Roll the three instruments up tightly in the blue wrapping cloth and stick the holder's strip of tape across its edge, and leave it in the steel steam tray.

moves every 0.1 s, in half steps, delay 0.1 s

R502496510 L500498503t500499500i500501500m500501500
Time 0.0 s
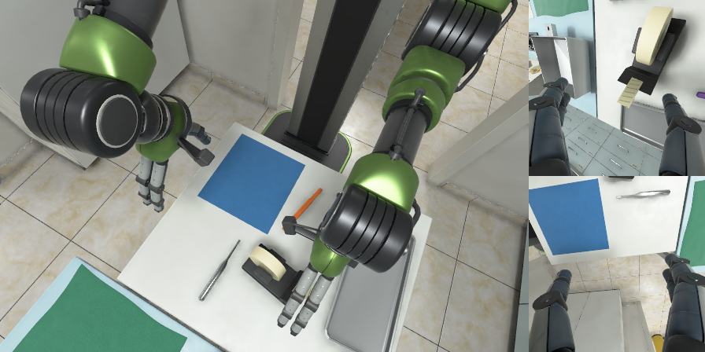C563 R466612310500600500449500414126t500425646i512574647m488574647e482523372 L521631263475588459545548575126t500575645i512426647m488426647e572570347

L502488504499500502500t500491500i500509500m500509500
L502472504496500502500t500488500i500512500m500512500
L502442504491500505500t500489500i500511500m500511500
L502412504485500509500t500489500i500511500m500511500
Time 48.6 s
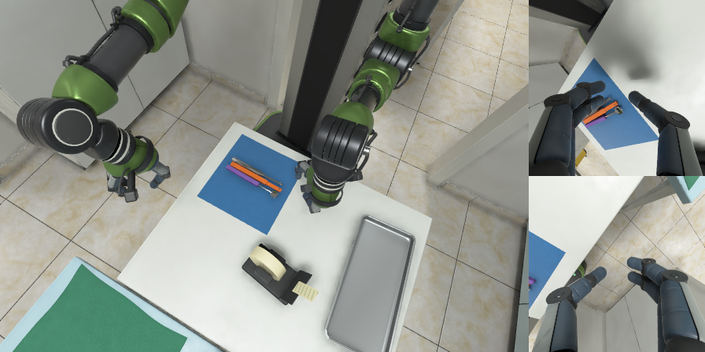C563 R441642316486599499404486475029t500477645i512522646m488522646e465569390 L530652321491591541518542411032t500525645i512476646m488475647e577613386

R545504539497534497500
R549500545498532496500
R551498551498530496500
R551494554499528494500
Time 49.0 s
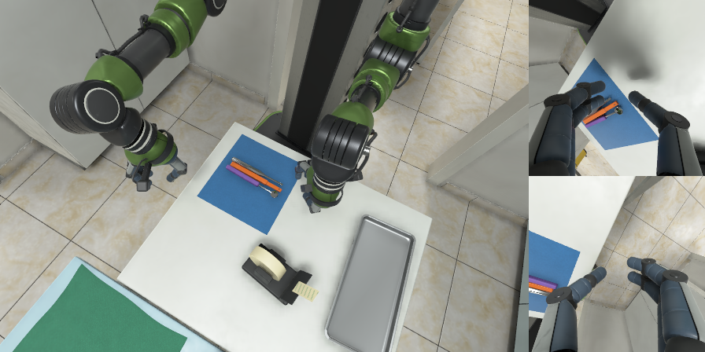C563 R449643322487599500401487496029t500477645i512522646m488522646e470585400 L530652321491591541518542411032t500525645i512476646m488475647e577613386

R548492555499524494500
R545490552499522494500
R539490547499518494500
R533490542499514494500
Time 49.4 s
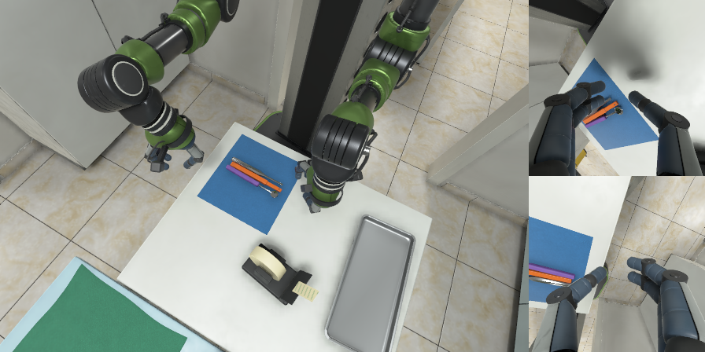C563 R458642332490600501401490512029t500477645i512522646m488522646e477597413 L530652321491591541518542411032t500525645i512476646m488475647e577613386

R525492533501510496500
R515494523
R508496512501504498500
R503498505
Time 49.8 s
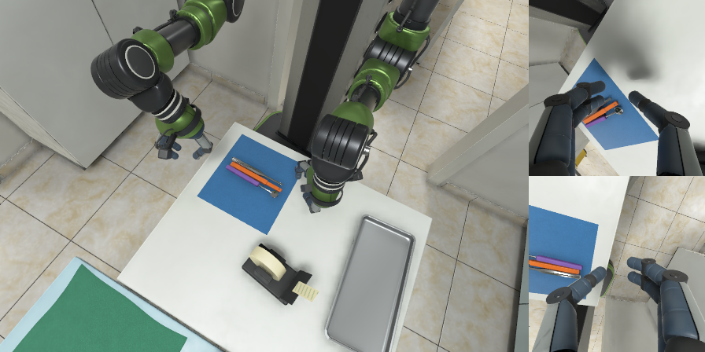C563 R461641336492600502402492516029t500477645i512522646m488522646e478600417 L530652321491591541518542411032t500525645i512476646m488475647e577613386

hold
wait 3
R500496503
R502496504
hold
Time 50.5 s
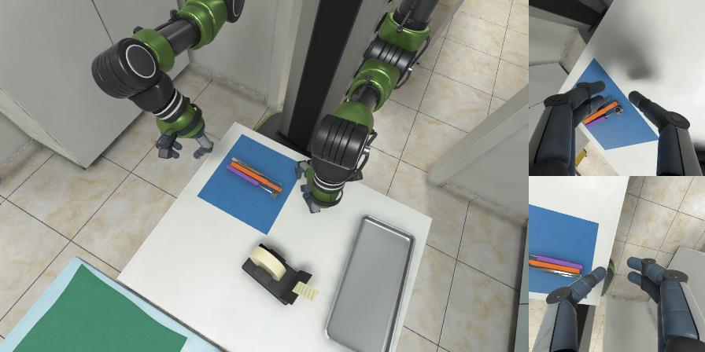C563 R461640336492600502402492517029t500477645i512522646m488522646e479600417 L530652321491591541518542411032t500525645i512476646m488475647e577613386

hold
hold
R513502513500502500500 L501498506500490500500
R528508525498506499500 L502496510497476500500
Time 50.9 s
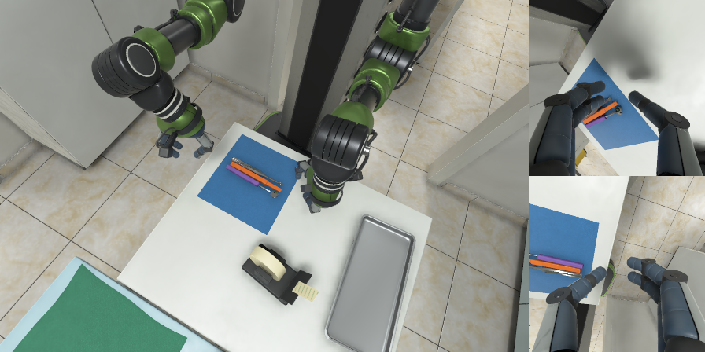C563 R462640336492600502402492517029t500477645i512522646m488522646e479600417 L530652321491591541518542411032t500525645i512476646m488475647e577613386

R555514547498514496500 L503494515496454502500
R578520568497522495500 L504492521495434503500
R603528589496530492500 L504490527494412508500
R619536601496534492500 L503490528492398509500
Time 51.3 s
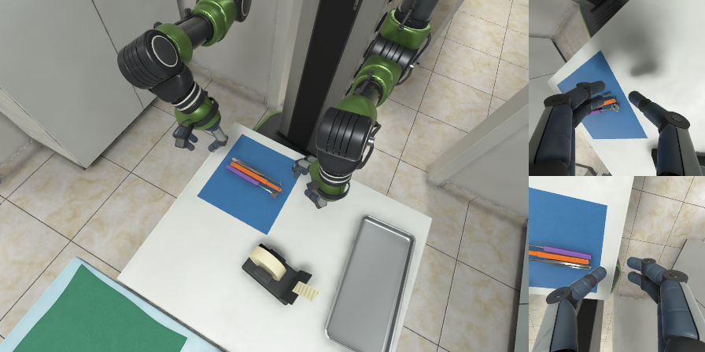C563 R474644346495600501404495528029t500477645i512522646m488522646e485607430 L530651324476591532547540422032t500525645i512476646m488475647e580614391

R616538599496534492500 L505492529494390511500
R603538589496532492500 L503494528497388513500
R577530567496524492500 L503496528497388516500
R553524546497518495500 L502498530499388520500
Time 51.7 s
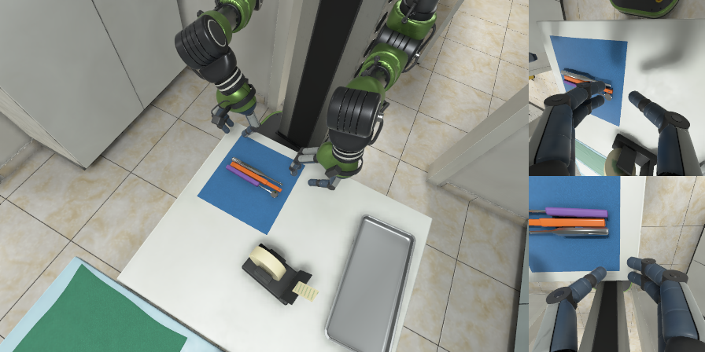C563 R491649360499600500410499544029t500477645i512522646m488522646e492613447 L531650327457590510580543458032t500525645i512476646m488475647e585614398

R528514525 L502498530501388521500
L502498530505388522500
L503498528511388524500
L501500527514388527500
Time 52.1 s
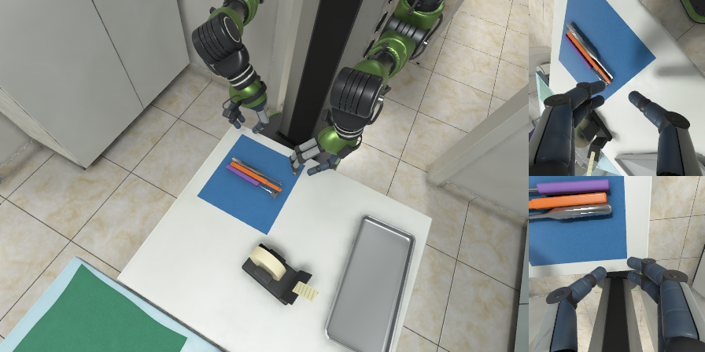C563 R496652364501600499413501549029t500477645i512522646m488522646e495614457 L530650332451583475581555522032t500525645i512476646m488475647e594612410

L501500527520388526500
L500500528524390524500
L501500527531392522500
L500500526536394519500
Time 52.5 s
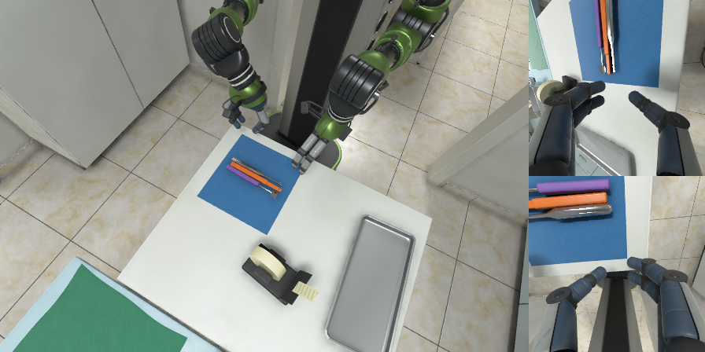C563 R496652364501600499413501549029t500477645i512522646m488522646e495614457 L530650336462581456540557571032t500525645i512476646m488475647e598611414

L500500523540394517500
L500500523543394514500
L499502520547396512500
L501502518549396509500
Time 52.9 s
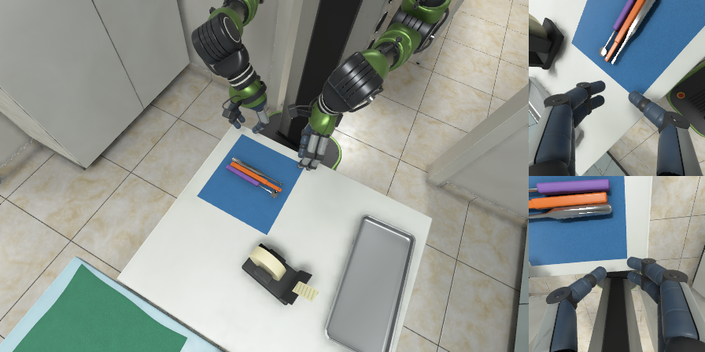C563 R496652364501600499413501549029t500477645i512522646m488522646e495614457 L531650340482589459483538591032t500525645i512476646m488475647e597611412

L499504517553398507500
L499504517553400504500
L499504517552410503500
L499502514547422502500
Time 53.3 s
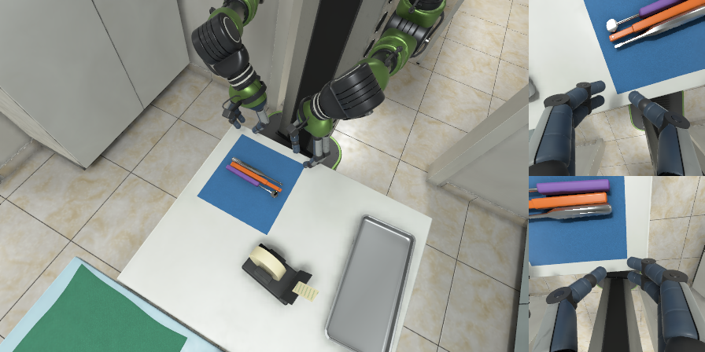C563 R496652364501600499413501549029t500477645i512522646m488522646e495614457 L531651342496598479437513576032t500525645i512476646m488475647e593612410

L498502512537440502500
L500502510526458500500
L501500506513478500500
L500498503504490501500
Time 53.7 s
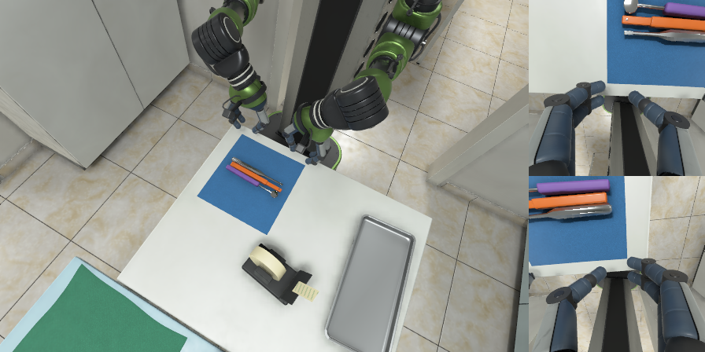C563 R496652364501600499413501549029t500477645i512522646m488522646e495614457 L530652345499600500414499551032t500525645i512476646m488475647e591613408

hold
hold
R502508501t500498500i500502500m500502500 L500508503500500500500
R503518500501502498500 L499518502
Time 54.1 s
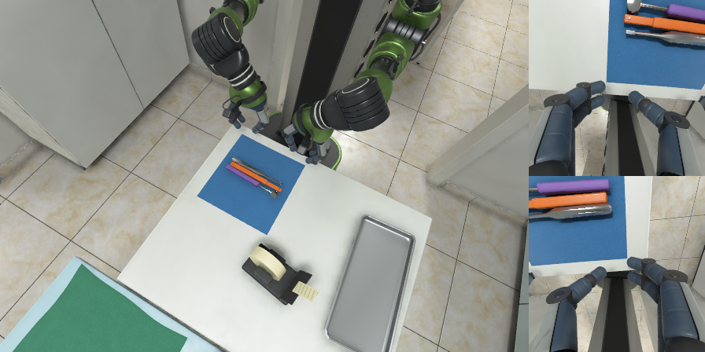C563 R496652364501600499413501549029t500477645i512522646m488522646e495614457 L530652345498600501413498549032t500525645i512476646m488475647e591613408

R503532500 L499534502
R501542498 L497544500
R501542498500502500500 L497544500500498500500
R500538500 L497538500
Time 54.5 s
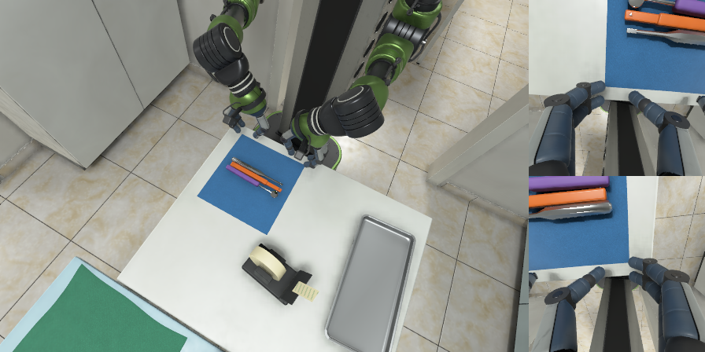C563 R496659364501600500413501550032t500475645i512524646m488524646e495614457 L530659344499600501413498549032t500525645i512476646m488475647e591613408

R500528500 L499528502
R502520501 L500520503
R502514501 L500514503
R502508501 L502508501
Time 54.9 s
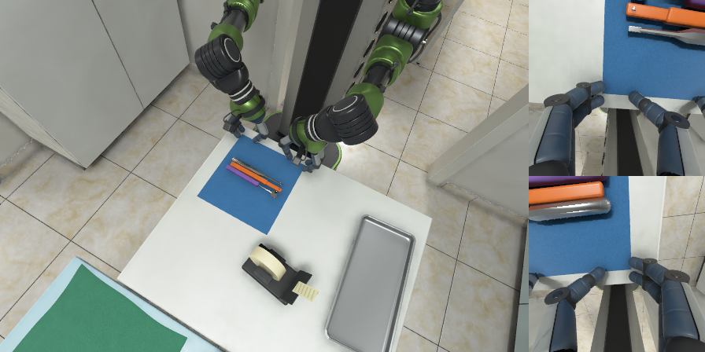C563 R496663363501600500414501550032t500475645i512524646m488524646e495614457 L530663344499600501413498548032t500525645i512476646m488475647e591613409

R500504503 L502504501
hold
hold
R503504500t500505500i500496500m500496500 L497504503t500496501i500504501m500504501
R506504499 L495504503
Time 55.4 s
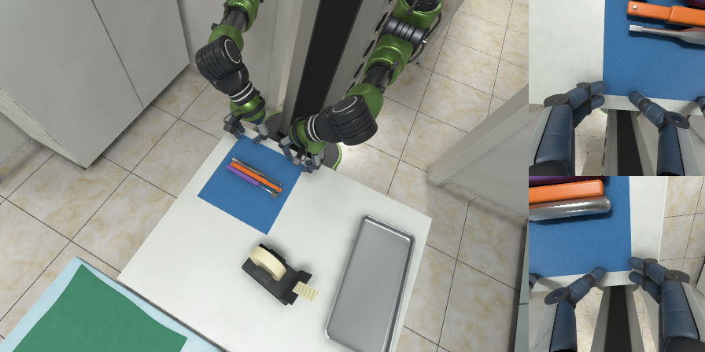C563 R496663363501600499414501550031t500475645i512524646m488524646e495614457 L530663344499600501413499548031t500524645i512476646m488476646e591613409

R508504496t500505500i500496500m500496500 L492504507t500496500
R510504498t500505500i500496500m500496500 L492506507t500494500i500505500m500505500
R507504498t500505500i500496500m500496500 L492506507t500494500i500506500m500506500
R507504498t500504500i500496500m500496500 L492506507t500495500
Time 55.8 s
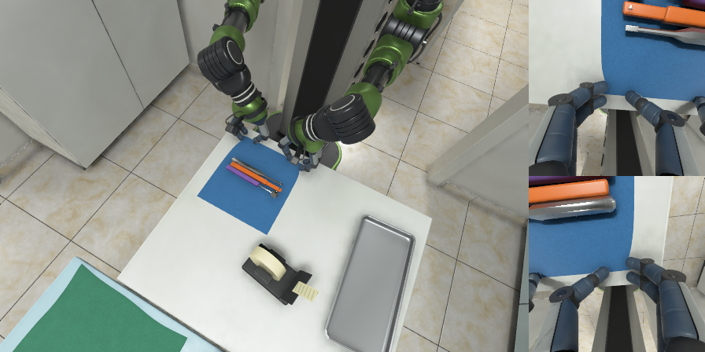C563 R497663363501600499414501550021t500481645i512520646m488520646e495614457 L529663345499600500412499548023t500519646i512480647m488479647e591613408

R507504498t500504500i500496500m500496500 L492506507t500495500i500505500m500505500
R510504498t500504500i500496500m500496500 L492506507t500495500i500505500m500505500
R510504498t500504501i500496501m500496501 L492504507t500495500i500505500m500505500
R508502499t500504501i500496501m500496501 L492504507t500495500i500505500m500505500
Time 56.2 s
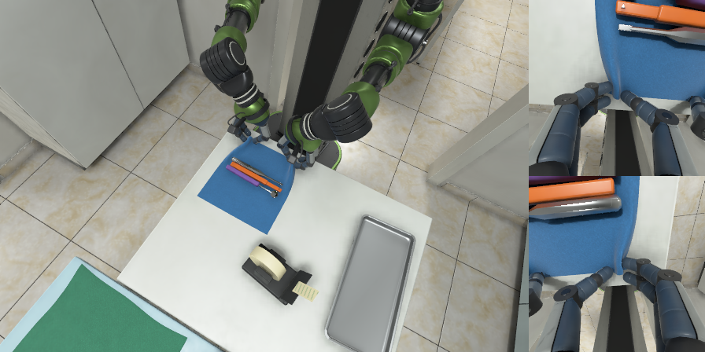C563 R498663362501600499414502550011t500487645i512515646m488515646e495614456 L527663346499600501413499548010t500513645i512486647m488485647e592613408

R506504499t500504500i500496500m500496500 Lt500495500i500505500m500505500
Rt500505500i500495500m500495500 Lt500496500i500505500m500505500
R502504501t500505500i500495500m500495500 Lt500496500i500505500m500505500
Ri500495500m500495500 Lt500496500i500505500m500505500
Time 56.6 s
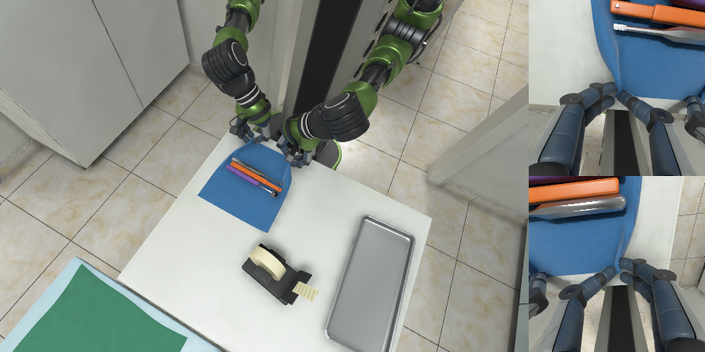C563 R499663361501600499414502550001t500492645i512510647m488510647e495614456 L526663346498600501413498549000t500508645i512492647m488492647e592613408

Rt500499500i500495500m500495500 Lt500501500i500505500m500505500
Ri500494500m500495500 Lt500501500i500505500m500505500
Rt500499500i500494500m500495500 Li500506500m500505500
Ri500494500m500495500 Lt500497499i500502499m500501499
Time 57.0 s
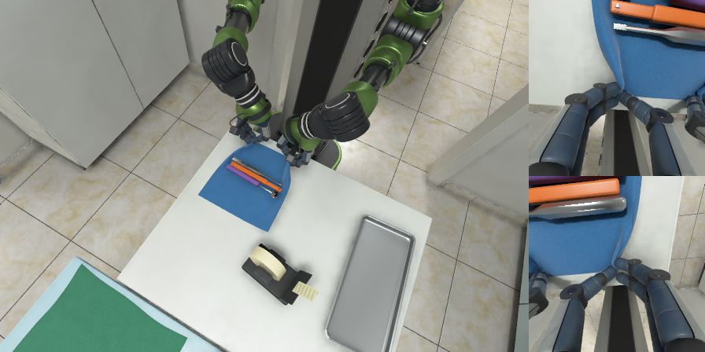C563 R499663361501600499414502550000t500491645i512505647m488504647e495614456 L526663346498600501413498548000t500509646i512496647m488497647e592613408

Rt500503499i500498499m500498499 Lt500492497i500504497m500503498
Rt500507498i500496498m500496498 Lt500490496i500506496m500504497
Rt500510496i500494497m500495497 Li500507497
hold
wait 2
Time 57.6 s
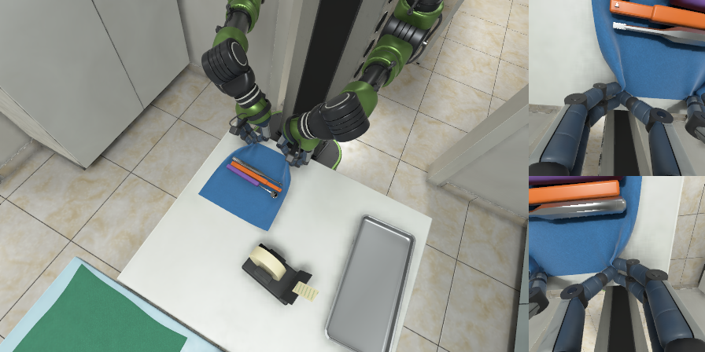C563 R499663361501600499414502550000t500492645i512504647m488501646e495614456 L526663346498600501413498548000t500507645i512495647m488499645e592613408

hold
hold
hold
hold
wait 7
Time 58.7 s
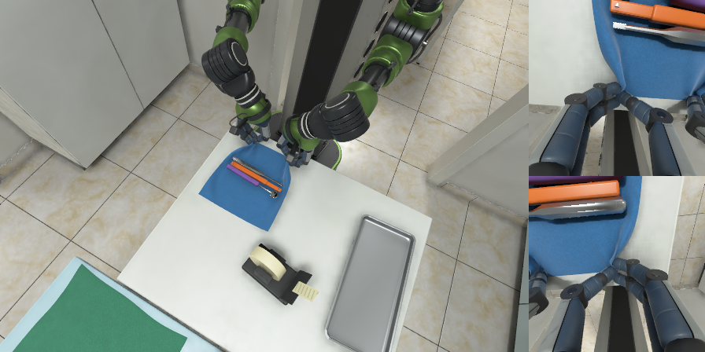C563 R499663361501600499414502550000t500492645i512504647m488501646e495614456 L526663346498600501413498548000t500507645i512495647m488499645e592613408

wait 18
R499500502 L503500500
R498496499503500500500 L500496497501500498500
R497488495504500498500 L498488493503500497500
R495478491504500498500 L495480491503500497500i500507497
R491472485505500497500 L493472487505500497500
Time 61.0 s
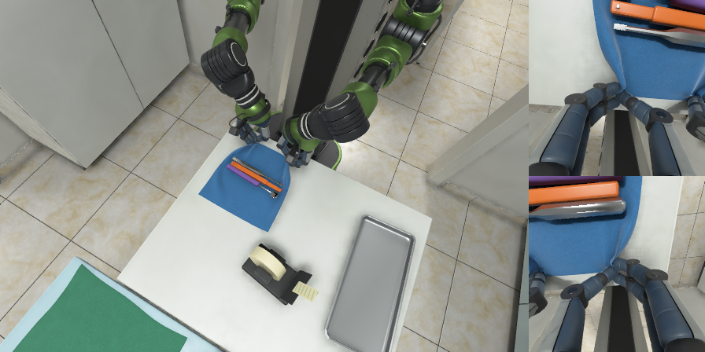C563 R499662361502600501414501550000t500493645i512504647m488501646e495614454 L526662345499600502413498548000t500507645i512495647m488499645e590613406

R490470484505500497500 L493470484505500497500
R485470475507500495500 L487470474508500496500
R480472468508498496500 L484472466509500495500
R474474459509498495500 L478474457511502493500
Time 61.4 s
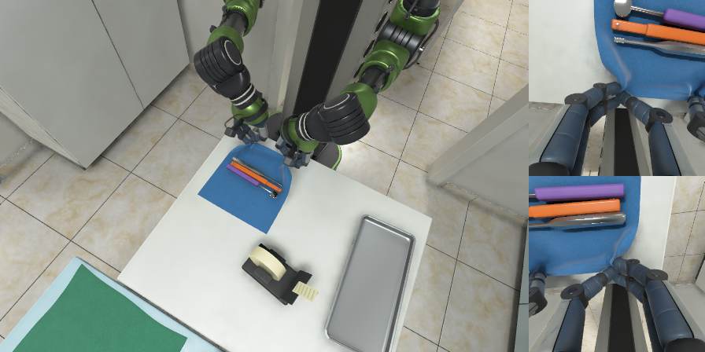C563 R497657357504600504414502550000t500493645i512504647m488501646e493613447 L524657342501600505412499548000t500507645i512495647m488499645e586614400

R472478452512498494500 L476478450511502493500
R469484449513500493500 L473484447511502493500
R469490449513500493500 L472490446512500494500
R472500452511500493500 L472500452512500494500
